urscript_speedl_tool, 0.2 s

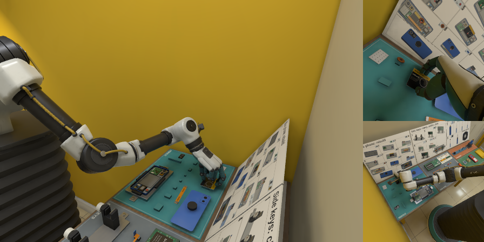R 118 495 634, 0 100 0, 87 0 -48, 40, tips 15 20 124, 24 73 125, 7 76 126, -10 40 63, -21 39 57. Base. Camera 521, 0 37 93, 100 -1 0

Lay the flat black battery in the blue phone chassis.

speedl(in_tool([0.005, 0.001, -0.029, 0.00, 0.00, 0.00]), a=5)
rq_move(189)
set_thumb([0.000, 0.000, 0.000])
set_index([0.000, 0.000, 0.000])
set_middle([0.000, 0.000, 0.000])
set_ring([0.000, 0.000, -0.006])
set_little([0.004, 0.000, -0.009])
set_base([0.000, 0.000, 0.00])
